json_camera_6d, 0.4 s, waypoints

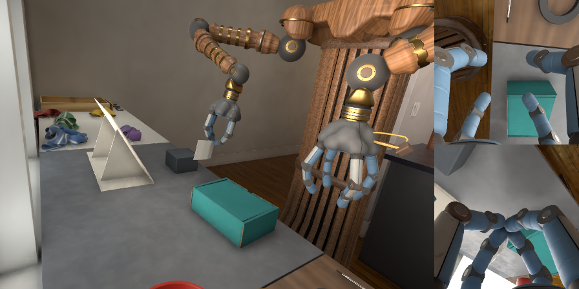R -11 -8 994, -33 93 13, 56 31 -77, 10, tips 0 -16 171, 10 0 168, 1 13 169, -10 -1 167. L 294 114 622, -11 95 29, -9 28 -96, 83, tips 0 51 179, 51 0 179, 0 -51 179, -51 -1 179. Base. Camera 1323, 11 -95 -29
{"right": {"position": [-0.011, -0.008, 0.994], "rotation": [0.755, 0.185, 0.629, 0.564, 0.305, -0.767], "gripper": 0.010, "thumb": [0.000, -0.016, 0.171], "index": [0.010, 0.000, 0.168], "middle": [0.001, 0.013, 0.169], "ring": [-0.010, -0.001, 0.167]}, "left": {"position": [0.294, 0.114, 0.622], "rotation": [0.990, 0.132, -0.051, -0.087, 0.282, -0.956], "gripper": 0.083, "thumb": [0.000, 0.051, 0.179], "index": [0.051, 0.000, 0.179], "middle": [0.000, -0.051, 0.179], "ring": [-0.051, -0.001, 0.179]}, "base": [0.000, 0.000, 0.000]}

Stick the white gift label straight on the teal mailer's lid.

{"right": {"position": [0.025, 0.020, 0.916], "rotation": [0.754, 0.187, 0.629, 0.565, 0.303, -0.767], "gripper": 0.046, "thumb": [0.000, -0.031, 0.179], "index": [0.032, 0.000, 0.179], "middle": [0.000, 0.033, 0.179], "ring": [-0.033, 0.000, 0.179]}, "left": {"position": [0.294, 0.114, 0.621], "rotation": [0.990, 0.133, -0.051, -0.087, 0.282, -0.955], "gripper": 0.083, "thumb": [0.000, 0.050, 0.179], "index": [0.050, 0.000, 0.179], "middle": [0.000, -0.052, 0.179], "ring": [-0.051, -0.001, 0.178]}, "base": [0.000, 0.000, 0.000]}
